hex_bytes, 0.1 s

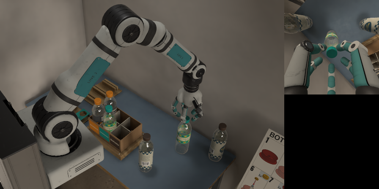R 214 1060 1051, 0 100 0, -75 0 66, 50, tips 0 -33 147, 31 -10 146, 19 27 147, -20 26 147, -32 -10 147. Base. Camera 1294, 2 67 74, 100 -2 0

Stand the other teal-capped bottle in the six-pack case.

80180A83E800800800C628008288007CC80E8007E67D980081C7E3800827819800800800800
